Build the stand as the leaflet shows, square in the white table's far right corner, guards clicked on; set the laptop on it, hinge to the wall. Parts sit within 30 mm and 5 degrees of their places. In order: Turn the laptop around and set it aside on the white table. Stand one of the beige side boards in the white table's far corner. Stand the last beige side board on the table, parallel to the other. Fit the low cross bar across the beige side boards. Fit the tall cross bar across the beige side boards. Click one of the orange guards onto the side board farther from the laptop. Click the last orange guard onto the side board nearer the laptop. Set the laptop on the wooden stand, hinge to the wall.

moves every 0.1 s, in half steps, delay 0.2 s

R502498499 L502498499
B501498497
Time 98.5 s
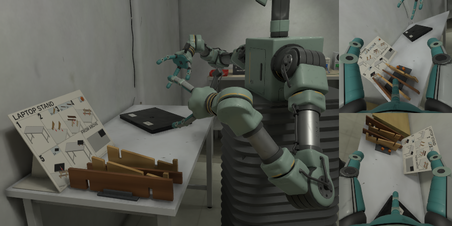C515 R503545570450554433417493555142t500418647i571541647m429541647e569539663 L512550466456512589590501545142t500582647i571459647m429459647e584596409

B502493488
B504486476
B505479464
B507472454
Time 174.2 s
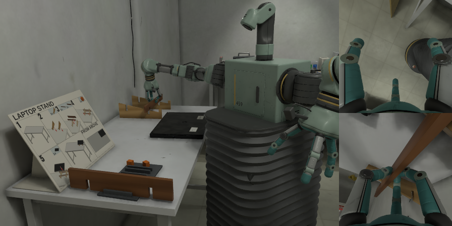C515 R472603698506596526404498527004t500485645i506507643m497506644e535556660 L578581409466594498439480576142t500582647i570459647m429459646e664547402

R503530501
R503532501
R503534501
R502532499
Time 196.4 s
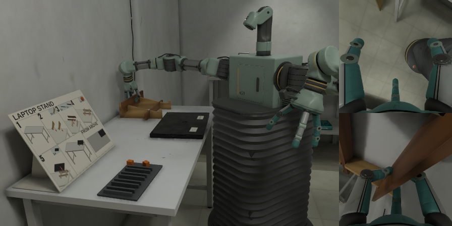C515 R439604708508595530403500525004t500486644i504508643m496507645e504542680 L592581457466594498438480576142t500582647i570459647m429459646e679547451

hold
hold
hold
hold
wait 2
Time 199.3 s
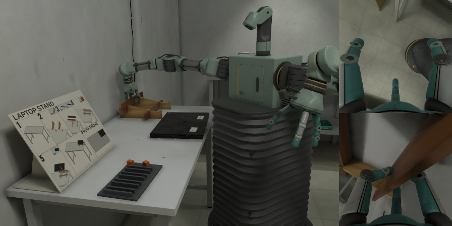C515 R439606707508595530403500525004t500486644i504508643m496507645e504543680 L592581458466594497438480576142t500582647i570459647m429459646e679547452

R504528498
R502526499
R502516499
hold
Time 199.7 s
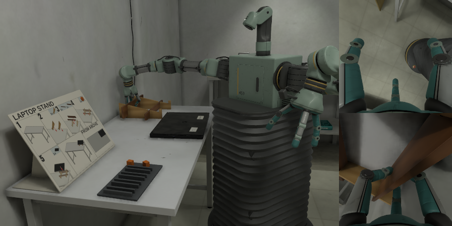C515 R439612707508595530403500525004t500486644i504508643m496507645e504545679 L592581458466594497438480576142t500582647i570459647m429459646e679547452

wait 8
Rt500521488i479484482m523483480
Rt500502499i497498499m503498499
Rt500499500i501500500m499500500
Rt500498500i502501500m498501500
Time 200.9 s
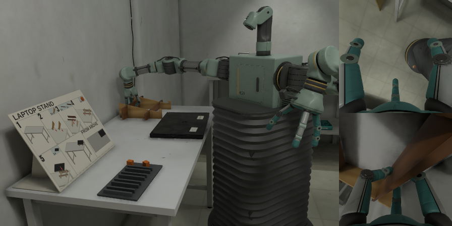C515 R439613707507595530403500525005t500486645i504508643m495508645e503546679 L593581457466594497438480576142t500582647i570459647m429459646e679547452

Rt500497499i502501499m498501499
Rt500493500i508503501m492504500
Rt500486501i514505502m486505501
R504492500t500490502i514504503m486504501
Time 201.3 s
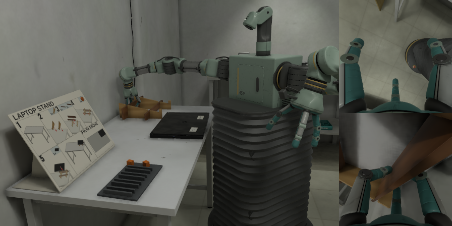C515 R439613707507595530403500525011t500483645i507509643m492509646e503546679 L592581457466594497438480576142t500582647i570459647m429459646e679547452

R503472501t500496501i510502502m490502501
R502446499i506501501
R502416490498500501500
R502398475
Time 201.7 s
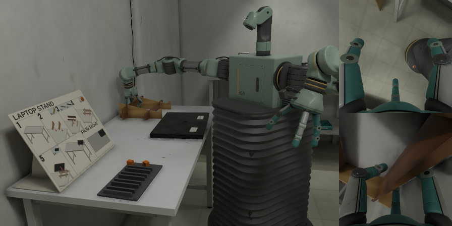C515 R439613707508595530403500525036t500471646i521513646m479514646e503546679 L592581458466594497438480576142t500582647i570459647m429459646e679547452

R499394445496502502500m499500500
R496402416495502503500
R494416391493504503500
R492428378493504503500e487460477
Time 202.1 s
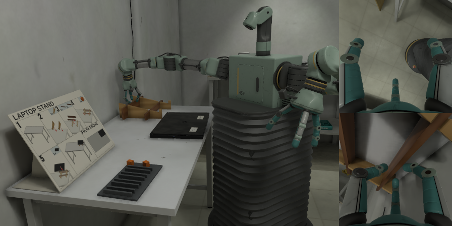C515 R439599704507596529403500525039t500472646i524514646m477514647e505541680 L592581458466594497438480576142t500582647i570459647m429459646e679547452

R493436371492504502500e483458468
R494442368492502502500e481456463
R495446366490502502500
R497448365490504502500
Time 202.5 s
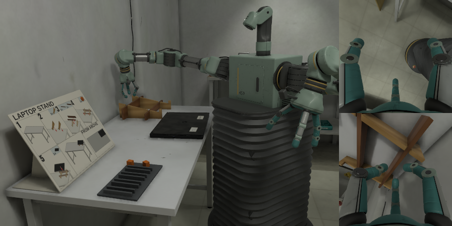C515 R437587685506597525404499527039t500472646i524514646m476514647e504535678 L592581457466594497438480576142t500582647i570459647m429459646e679547452

R498452362490504502500
R500458361490504502500
R502464360490504502500
R504468360490504502500
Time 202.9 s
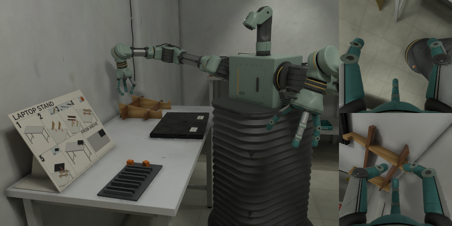C515 R436579663505598520404499529039t500472646i524514646m476514647e501528672 L592581457466594497438480576142t500582647i570459647m429459646e679547452

R505474359491504504500
R507480358491504504500
R507486358489504505500
R509490357488504503500
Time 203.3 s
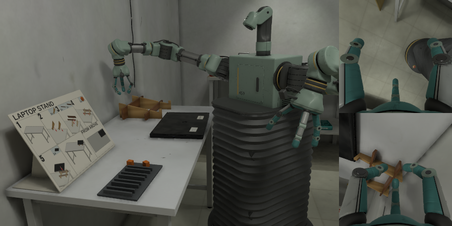C515 R436574641504599515405499531039t500472646i524514646m476514647e497522663 L592581457466594497438480576142t500582647i570459647m429459646e679547452

R511494356488502503500
R513498355490502502500
R514504357490502502500
R514506359488504503500
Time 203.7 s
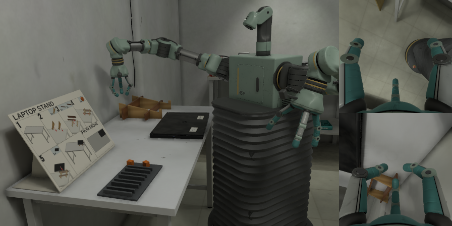C515 R437572618502600510406499533039t500472646i524514646m476514647e494519652 L592581457466594497438480576142t500582647i570459647m429459646e679547452

R516512358489504505500
R517514360489504505500
R520520361489504505500
R520524361488504503500
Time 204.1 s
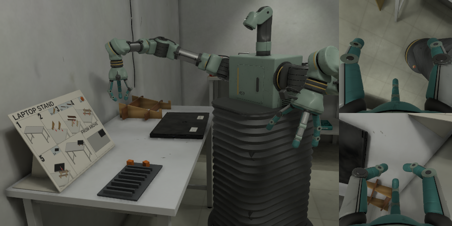C515 R439573594500600504406499535039t500472646i524514646m476514647e490517640 L592581457466594498438480576142t500582647i570459647m429459646e679547452

R521530363490504502500
R521536365490504502500
R525542367491504504500e495518403
R527544368489502505500
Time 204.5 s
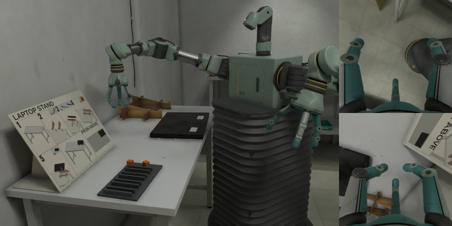C515 R442577571498600499407499537039t500472646i524514646m476514647e488518626 L593581457466594498438480576142t500582647i570459647m429459646e679547452

R528550370491502504500
R529552372488502503500
R528556375490504502500
R529558377491504504500
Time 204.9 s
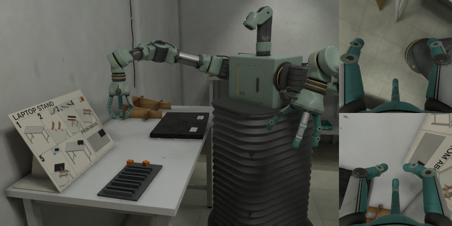C515 R446584550496600494408499539039t500472646i524514646m476514647e488521611 L593581457466594498438480576142t500582647i570459647m429459646e679547452

R530560378491504504500
R531560380491502504500
R529558390491502504500
R525552402491502504500
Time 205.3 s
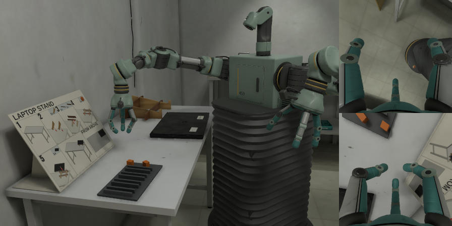C515 R450594529495599490409499541039t500472646i524514646m476514647e489528596 L593581457466594498438480576142t500582647i570459647m429459646e679547452

R521542422493502503500
R518532439
R511520462496502502500
R507510481
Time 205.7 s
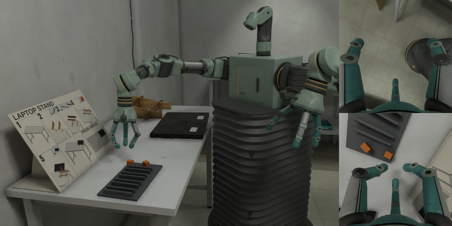C515 R454603512493599486409500542039t500472646i524514646m476514647e493536582 L593581457466594498438480576142t500582647i570459647m429459646e679547452

hold
hold
hold
hold
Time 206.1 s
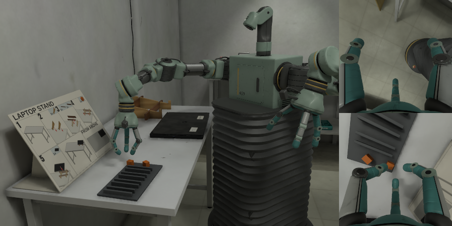C515 R455606507492598484410500543039t500472646i524514646m476514647e495539577 L593581457466594498438480576142t500582647i570459647m429459646e679547452

hold
hold
R499498507
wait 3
Rt500492500i495497500m504498500
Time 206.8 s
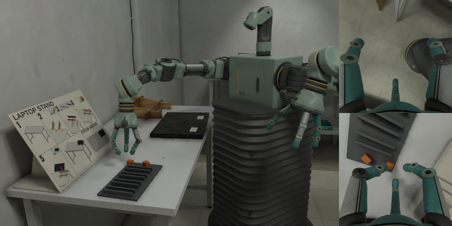C515 R455606507492598484410500543039t500472646i524514646m476514647e495539577 L593581457466594498438480576142t500582647i570459647m429459646e679547452

Rt500488500i490494502m511494502
Ri489494502
Rt500495500i488493500m512493500
Ri490494498m510494498
hold
